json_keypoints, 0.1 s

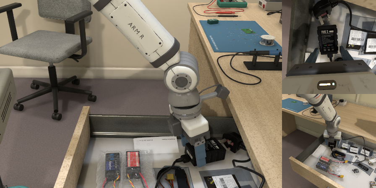R 184 666 28, -2 21 -98, 99 13 1, 72. Camera 749 425 522, -86 17 -49, 19 98 0
{"arm": {"points": [186.4, 641.6, 145.2, 138.3, 660.4, 27.6, 229.4, 672.4, 28.1]}}

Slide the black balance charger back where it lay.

{"arm": {"points": [187.3, 636.3, 165.2, 139.2, 655.1, 47.5, 230.4, 667.1, 48.1]}}
